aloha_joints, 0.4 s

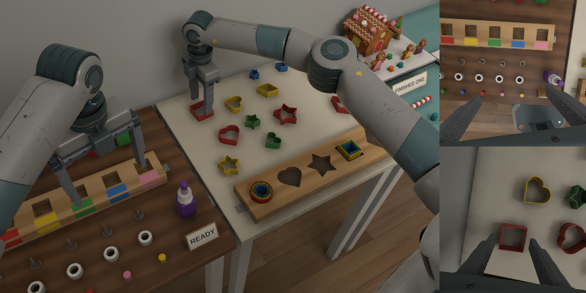R joints 97 16 -104 44 -77 86 -55, 808 -197 47, 0 0 -100, -99 12 0, 66. L joints 115 36 -92 95 111 -101 61, 594 196 253, 0 0 -100, 0 -100 0, 128. Torso joints 570. Base. Camera 147 314 865, 47 -42 -78, -65 -76 2
[2.011, 0.633, -1.605, 1.661, 1.946, -1.760, 1.058, 1.00, 1.685, 0.273, -1.815, 0.774, -1.343, 1.496, -0.967, 0.51, 0.570, 0.000, 0.000, 0.000]

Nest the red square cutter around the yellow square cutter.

[2.010, 0.633, -1.605, 1.661, 1.946, -1.760, 1.058, 1.00, 1.666, 0.276, -1.818, 0.778, -1.350, 1.476, -0.965, 0.51, 0.570, 0.000, 0.000, 0.000]
